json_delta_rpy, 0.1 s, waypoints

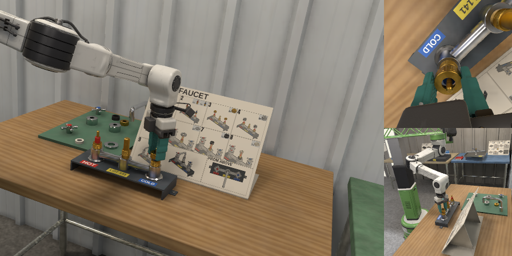R 399 -546 117, 0 0 -100, 79 61 0, 36. Base. Camera -639 -658 606, 94 2 -35, 7 -99 14

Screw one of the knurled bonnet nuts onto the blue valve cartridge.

{"arm": {"position": {"x": 0.0, "y": 0.0, "z": -6.0}, "rotation": {"roll": -0.1, "pitch": 0.4, "yaw": 0.0}, "grip": 0.28}, "base": {"forward": 0.3, "left": 0.2, "turn_left": 0.0}}
